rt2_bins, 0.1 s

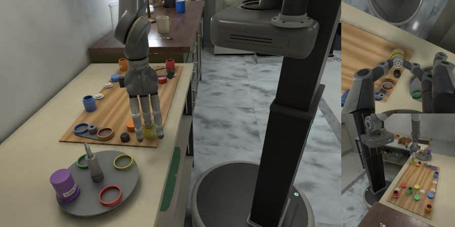R 283 345 89, -1 1 -100, -71 70 1, 24, tips 0 -25 175, 30 103 173, 0 22 178, -30 95 176. Base. Camera -182 800 533, 52 -64 -56, -81 -58 -8

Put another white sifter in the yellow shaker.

0 128 128 128 128 128 128 213 128 126 128 128 128 128 128 131 128 128 128 128 128 128 128
